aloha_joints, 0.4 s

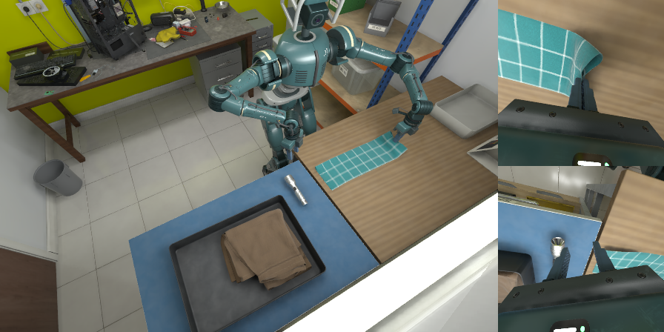R joints 118 64 -123 123 91 -68 31, 402 -254 123, 14 8 -99, -44 90 1, 44. L joints 77 47 -82 79 85 -84 31, 538 288 61, 1 -8 -100, 0 100 -8, 2. Torso joints 359. Base. Camera 908 -689 1021, -50 21 -84, 44 90 -4
[1.345, 0.825, -1.426, 1.380, 1.490, -1.471, 0.540, 0.02, 2.053, 1.115, -2.153, 2.150, 1.595, -1.193, 0.533, 0.40, 0.359, 0.000, 0.000, 0.000]

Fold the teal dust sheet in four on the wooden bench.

[1.366, 0.817, -1.414, 1.395, 1.497, -1.502, 0.564, 0.00, 2.053, 1.116, -2.153, 2.150, 1.595, -1.193, 0.533, 0.40, 0.359, 0.000, 0.000, 0.000]
